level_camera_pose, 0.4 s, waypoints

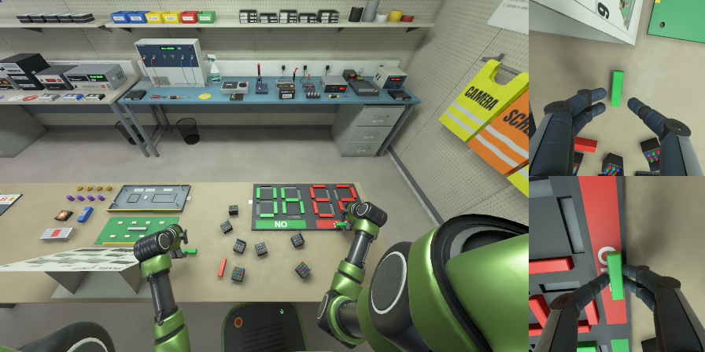R 387 803 377, -1 100 0, 0 0 -100, 15, tips 0 -17 146, 12 15 147, -12 15 147. L -345 776 257, 0 100 0, -4 0 100, 29, tips 0 24 145, 12 -23 146, -12 -23 146. Base. Camera 1626, 0 76 65, 100 0 0
R597701344499600500500500400015t500500500i500500500m500500500 L414694314500600500496500600029t500500500i500500500m500500500 B500500500

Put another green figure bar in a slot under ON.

R593692347499600500534501406000t500512495i500491497m500492497 Lt500499500i500501500m500499500
